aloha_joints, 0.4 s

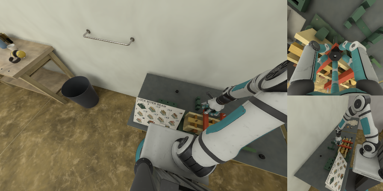R joints 29 27 122 0 32 74, 442 -208 207, -1 1 -100, -23 -97 -1, 45, tips 0 -30 147, 29 -10 147, 18 25 147, -18 24 146, -29 -9 147. Torso joints 820. Base. Camera 6 205 950, 48 14 -86, 29 -96 0
[0.501, 0.468, 2.128, 0.007, 0.559, 1.294, 0.28, 0.000, -0.030, 0.147, 0.029, -0.010, 0.147, 0.018, 0.025, 0.147, -0.018, 0.024, 0.146, -0.029, -0.009, 0.147, 0.820, 0.000, 0.000, 0.000]

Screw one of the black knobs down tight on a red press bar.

[0.498, 0.466, 2.129, -0.004, 0.556, 0.493, 0.28, 0.000, -0.030, 0.147, 0.029, -0.010, 0.147, 0.018, 0.025, 0.147, -0.017, 0.025, 0.147, -0.028, -0.009, 0.147, 0.820, 0.000, 0.000, 0.000]
